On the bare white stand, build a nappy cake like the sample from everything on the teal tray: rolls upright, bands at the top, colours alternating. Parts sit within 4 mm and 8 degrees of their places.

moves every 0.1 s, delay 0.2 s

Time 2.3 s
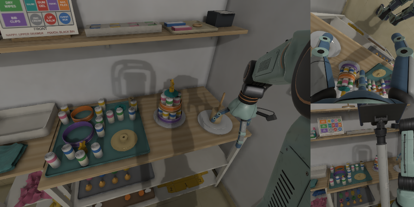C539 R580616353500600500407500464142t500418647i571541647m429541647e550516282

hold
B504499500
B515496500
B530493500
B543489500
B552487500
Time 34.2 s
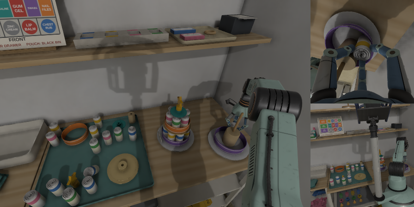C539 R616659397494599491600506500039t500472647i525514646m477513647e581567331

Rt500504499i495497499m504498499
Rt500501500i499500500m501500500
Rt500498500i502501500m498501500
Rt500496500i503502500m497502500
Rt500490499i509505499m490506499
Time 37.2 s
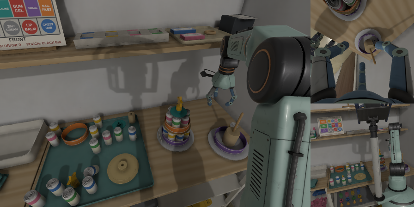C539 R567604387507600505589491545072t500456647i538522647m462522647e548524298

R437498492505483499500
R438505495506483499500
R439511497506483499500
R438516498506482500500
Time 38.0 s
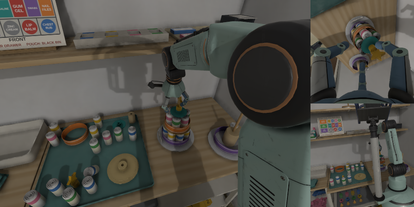C539 R513609383503596526554476581072t500456647i538522647m462522647e534520289

R438521501506483502500
R439521501506483502500
R437521502505485503500
R438521505504488503500
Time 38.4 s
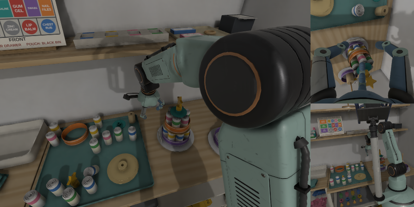C539 R486617384495594534532469589072t500456647i538522647m462522647e526524293

R439522507503491502500
R438522509502494502500
R439522510
R439522511501499501500
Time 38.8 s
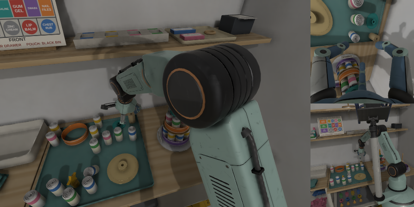C539 R459626386487592537518465592072t500456647i538522647m462522647e513533301

R440522512
R440523512
R444524511
R452523510
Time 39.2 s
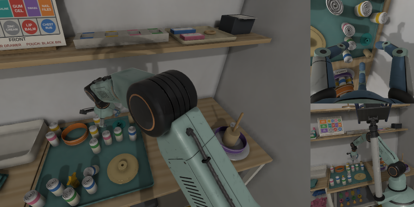C539 R432636390485591538516465592072t500456647i538522647m462522647e496552309

R463521508
R473519506
R483515504
R493511503
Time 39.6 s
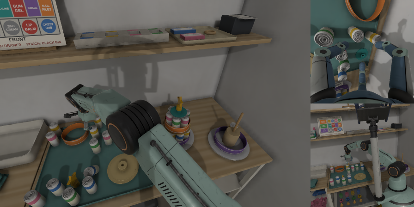C539 R413645394485591538517465592072t500456647i538522647m462522647e484573313

R498506501
hold
hold
hold
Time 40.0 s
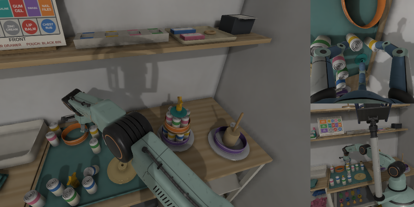C539 R409649395485591538517464592072t500456647i538522647m462522647e482577314

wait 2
R500504501t500505500i496497500m504497500
R500509501
R501517501500501499500t500505500i496497500m504497500
R501523501t500506500i495498500m505498500
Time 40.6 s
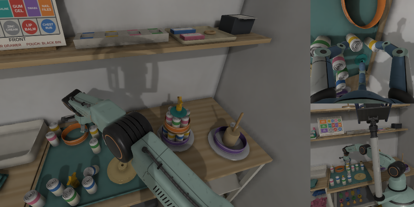C539 R409650395485591538517464592068t500458647i536521647m464521647e482578314

R500526501t500506500i495498500m505498500
R500525500t500506500i495498500m505498500
R500519500t500506500i495497500m505497500
R500512500t500506500i496497500m504497500
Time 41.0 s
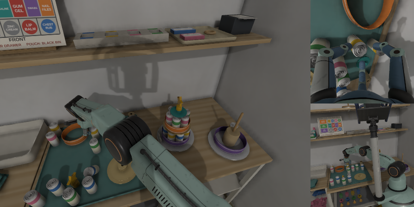C539 R410660395486591538517464592055t500465647i531518647m469518647e481583315

R500505500t500506500i495497500m504497500
Rt500506500i495497500m505497500
Rt500501499i499499499m501499499
Rt500504498i494496498m506496498
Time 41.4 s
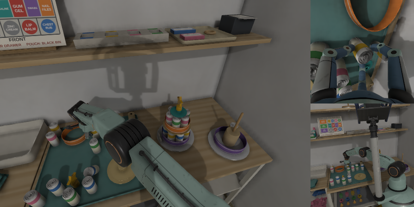C539 R410665395486591538517464592043t500472647i527516647m474515647e480585315

Rt500508497i489494496m511494496
Rt500511496i487493495m513492495
R500496500m513493495
R500490500
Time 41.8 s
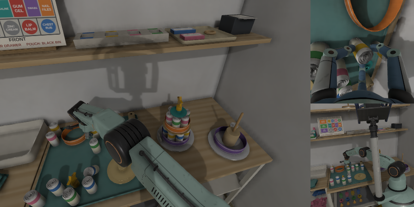C539 R410665395486591538517464592041t500473646i525515647m475515647e480585315

R500481500
R500473500
R504466499499500500500
R509462497
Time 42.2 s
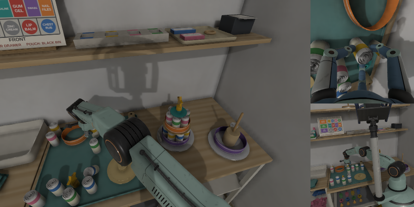C539 R410659395486591538517464592040t500474646i525514646m475515646e481581314

R519464495500501500500
R530469492
R542474488500502500500
R552479485499503500500
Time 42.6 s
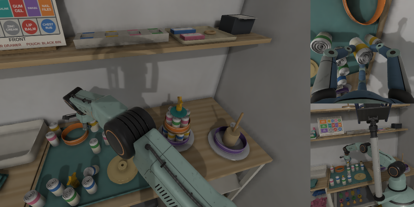C539 R416644394486591538518464592040t500474646i525514646m475515646e488564312

R557484484499503500500
R561486484500503499500
R562486483499503499500
R562487482499503499500
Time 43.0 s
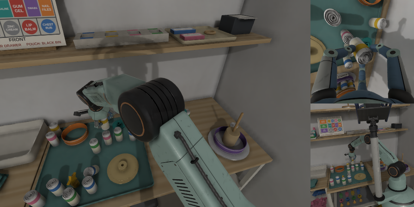C539 R438635387487591539522464591040t500474646i525514646m475515646e504541304

R562491484499503499500
R563494485499504499500
R563498486499505499500
R564502487499506499500
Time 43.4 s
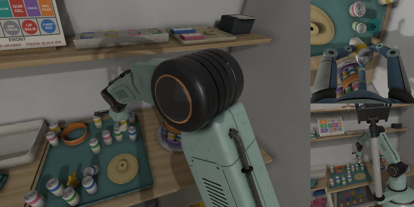C539 R465630380489591539525464590040t500474646i525514646m475515646e519527295

R564505488500507499500
R563507489500507500500
R564509489499507500500
R565509490499507499500
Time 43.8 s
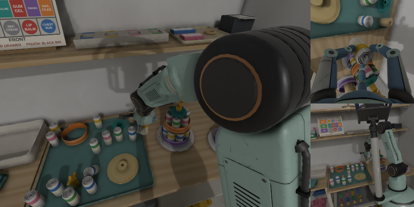C539 R493631374492591540533464587040t500474646i525514646m475515646e531520287

R563508490500506499500
R564508491500506499500
R564508493499506499500
R564509495499505499500
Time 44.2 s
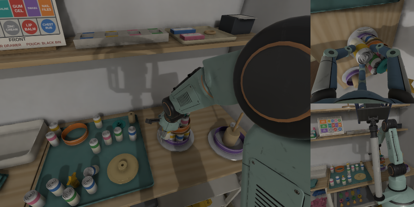C539 R521635369495591541542465584040t500474646i525514646m475515646e539517282

R565510498500504499500
R566510501500503499500
R566510504
R567510505500501499500
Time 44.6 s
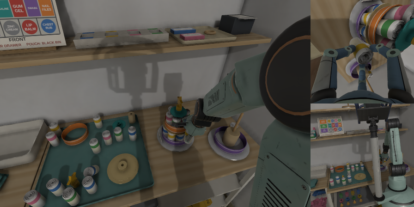C539 R549638367498591541547465581040t500474646i525514646m475515646e545517284

R566510505500502499500
R564510505
R559512504
R550513504500501500500
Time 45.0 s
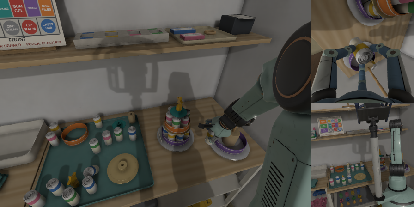C539 R577642368499591540549465580040t500474646i525514646m475515646e555521292

R539512503
R528510502
R516508501
R507507501
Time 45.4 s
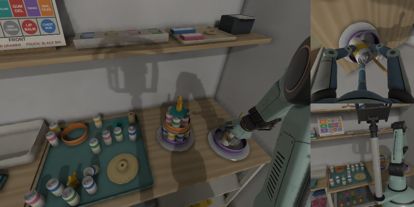C539 R597648370499591540550465580040t500474646i525514646m475515646e565526298

R502504500500501499500
R500501500
hold
hold
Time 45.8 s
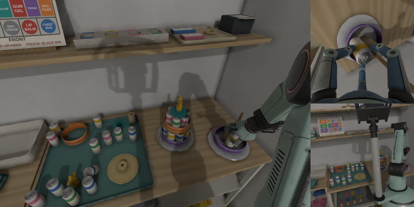C539 R600650370500591540550465579040t500474646i525514646m475515646e566527300

hold
R499502501499500500500
R499504502498500499500
R500507502498500499500
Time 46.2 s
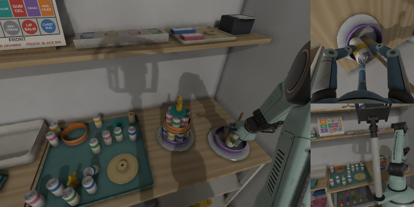C539 R600650370500592540550465579040t500474646i525514646m475515646e566527300

R500509502498500500500
R500511501
R500513500
R500516499
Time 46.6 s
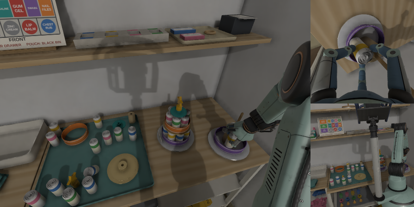C539 R600654371501593537550467580040t500474646i525514646m475515646e567529303

R500517500
R500514500i489494496m513492494
R500509500
hold
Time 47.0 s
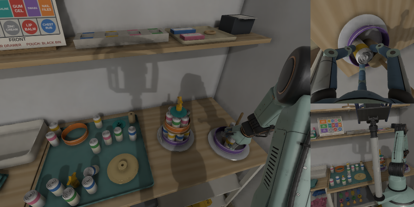C539 R600661371501593537550467580040t500474646i525514646m475514646e569532307

R499501500
hold
hold
hold
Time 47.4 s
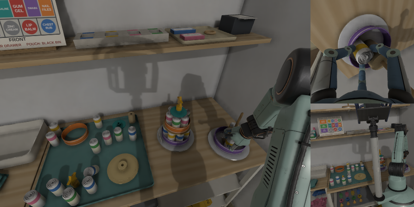C539 R600662371501593537550467580041t500473646i525515646m474515646e569533307

Rt500505498i494497498m507496498
Rt500499500i499500500m501500500
Rt500498500i502501500m498501500
Rt500496500i504502500m497502500
Rt500488500i509505500m491505500
Rt500485500i512507500m487508500
Ri509505500m492505500
hold
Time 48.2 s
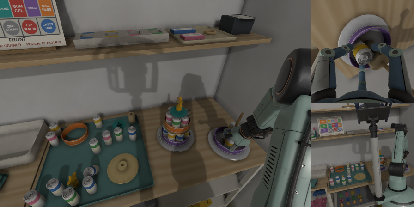C539 R600662371501593537550467580062t500461646i533519646m466519646e569533307

hold
hold
R500497500
R500493500
R500486500
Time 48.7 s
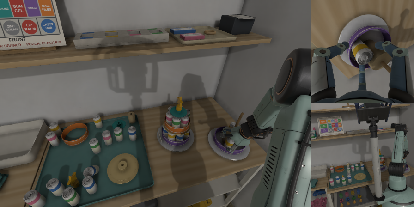C539 R600661371501593537550467580071t500456646i538522646m462522646e569532307

R499478500
R494471500
R487467501500499500500
R476466502500498499500
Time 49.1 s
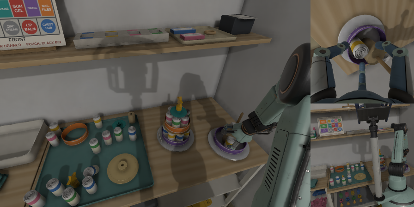C539 R599652371501593538550467580071t500456646i538522646m462522646e566528302

R464468502500497499500
R452473502500497499500
R443478503500496499500
R438480504500496500500
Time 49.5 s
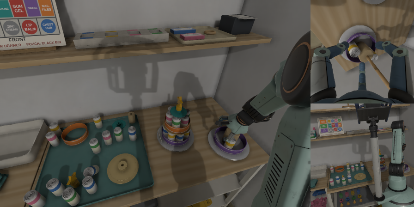C539 R584639372501593538546466582071t500456646i538522646m462522646e555521292

R436481504501496500500
R437481503501496499500
R437481503500496500500
R437483505500495500500
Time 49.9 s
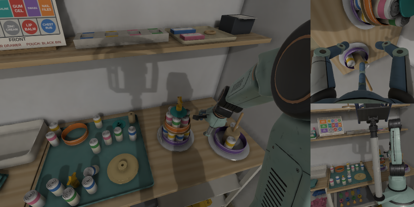C539 R557630373501592539540464584071t500456646i538522646m462522646e546517283

R436486507501493499500
R437490510501491498500
R439496514501489498500
R440502519502486498500
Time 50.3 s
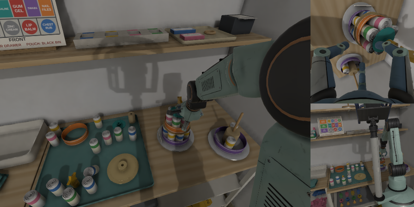C539 R530624376500592540531462587071t500456646i538522646m462522646e540517282

R440507524503483497500
R441511526503482497500
R442514527503482497500
R442515529504483497500
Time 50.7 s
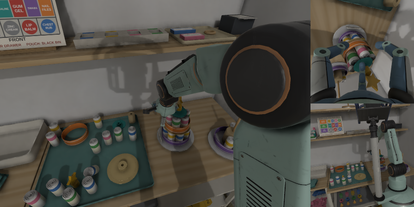C539 R504626386495591542508459591071t500456646i538522646m462522646e532522292

R443516530504485498500
R445517531503488499500
R447518533503490499500
R447519534503492499500
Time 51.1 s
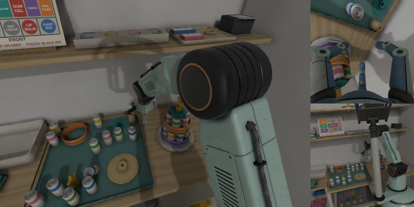C539 R479632399489589544486455588071t500456646i538522646m462522646e521533305

R447519534502493500500
R447520534502493500500
R450520533502493500500
R455518529502493500500
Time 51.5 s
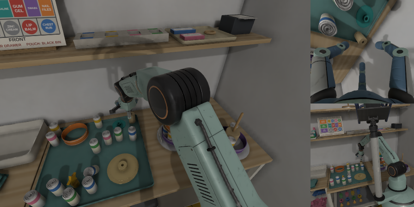C539 R456640413486588545475453585071t500456646i538522646m462522646e507551318

R463515526503494500500
R473511519502496500500
R482508513
R491505508501499501500
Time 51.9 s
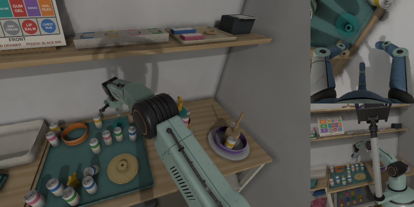C539 R439646424483587545468452581071t500456646i538522646m462522646e498574325

hold
R500500501
hold
hold
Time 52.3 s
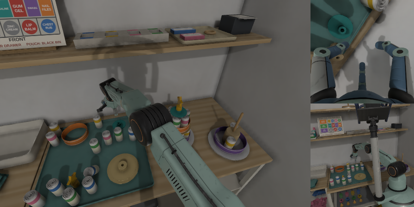C539 R436647426482587546468451581071t500456646i538522646m462522646e496579327

B500502500
B500507500
B501514500
B501521500
B502526500
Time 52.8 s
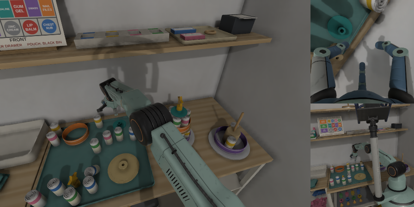C539 R436647426482587546468451581071t500456646i538522646m462522646e496579327

B502530501
R500500500 B502533501
B502533500
B503531500
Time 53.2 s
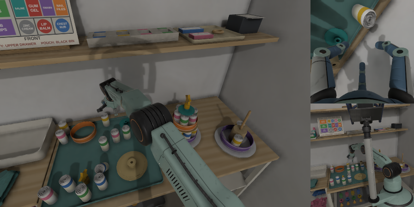C539 R436647426482587546468451581071t500456646i538522646m462522646e496579326

B502527500
B501522501
B501516500
B501509500
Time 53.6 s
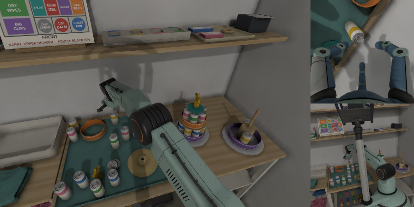C539 R437648426482587546468451581071t500456646i538522646m462522646e497579327

hold
hold
hold
hold
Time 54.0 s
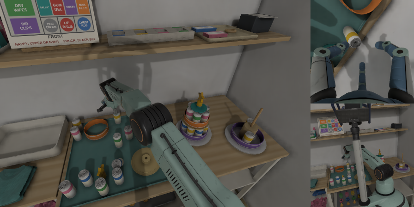C539 R436647426482587546468451581071t500456646i538522646m462522646e496579326

hold
hold
hold
R501504500t500505500i496498500m504498500
R501510501
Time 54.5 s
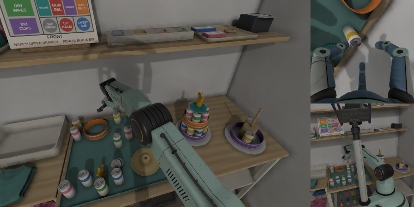C539 R436647426482587546468451581071t500456646i538522646m462522646e496579327

R502518501t500505500i496498500m504498500
R502524501t500505500i496498500m504498500
R501528501t500505500i496497500m504497500
R500527500t500505500i496497500m504497500
